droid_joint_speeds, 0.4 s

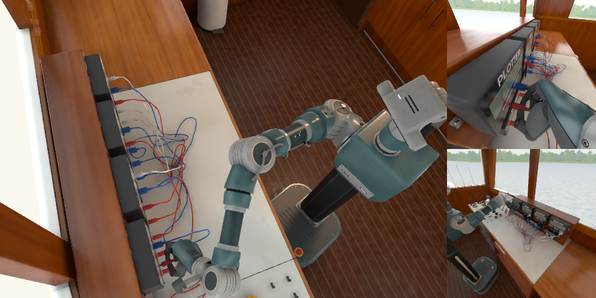R joints 106 10 -123 58 -102 98 -14, 712 -163 993, 50 -20 -85, -37 -93 0, 2, tips 18 34 106, 18 57 108, 7 45 62, -10 43 55, -22 42 51. Torso joints 647. Base. Camera 740 -7 1985, -35 -30 -89, -77 64 8

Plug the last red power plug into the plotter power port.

[-0.02, -0.01, 0.00, -0.06, -0.01, -0.02, -0.04, 1.00, 0.001, 0.005, 0.000, 0.002, -0.003, 0.000, 0.000, 0.000, 0.000, 0.000, 0.000, 0.000, 0.000, 0.000, 0.000, 0.000, 0.000, 0.000, 0.000]
